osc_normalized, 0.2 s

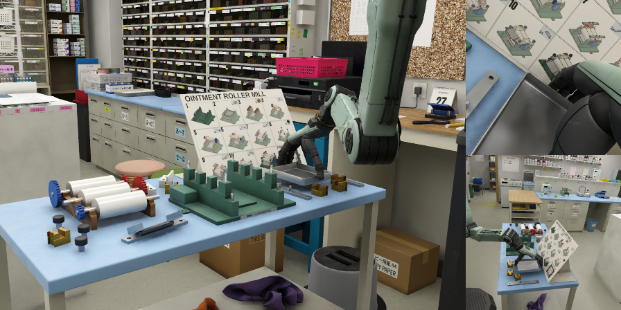R 439 -389 40, 0 0 -100, 95 -32 0, 115, tips 21 -27 140, 27 138 142, 5 137 143, -16 137 140. Base. Camera -177 960 420, 52 -82 -22, -84 -54 2

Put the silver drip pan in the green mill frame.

[0.018, 0.059, 0.245, 0.000, 0.000, 0.000, -1.00, 0.000, 0.000, 0.000, 0.000, 0.000, 0.000, 0.000, 0.000, 0.000, 0.000, 0.000, 0.000, 0.000, 0.000, 0.000]
